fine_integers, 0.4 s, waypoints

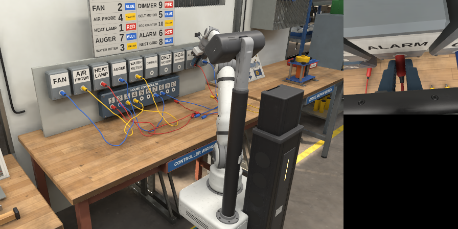R 608 -342 223, 56 -1 -83, -1 -100 1, 14. Base. Camera -616 932 661, 68 -61 -40, -67 -75 1
60823,-34210,22349,29971,-103,9170,1448,0,0,0

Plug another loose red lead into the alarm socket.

60711,-34215,22354,29998,-107,9136,2934,-9,0,1
